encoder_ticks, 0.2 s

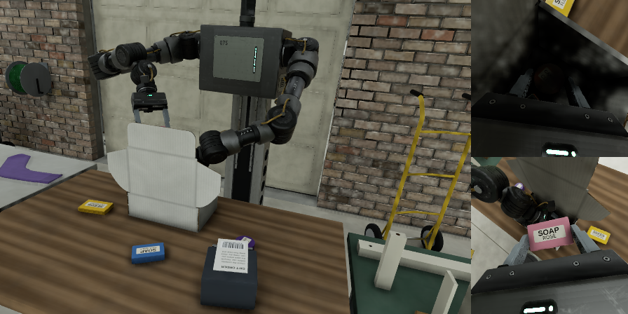R joints 67 42 -66 124 -68 -26 -72, 518 -131 268, 41 49 -77, 77 -64 0, 81. L joints 53 5 -77 59 -39 -17 -127, 587 -76 26, 25 -55 -80, -91 -42 0, 63. Torso joints 828. Base. Camera 1299 457 531, -88 -33 -35, -37 93 7
2813,2528,1301,3457,1272,1757,1223,81,2648,2102,1170,2719,1602,1851,605,63,828,0,0,2048

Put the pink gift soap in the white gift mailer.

2813,2528,1301,3458,1272,1756,1224,77,2647,2103,1170,2720,1601,1850,605,72,828,0,0,2048
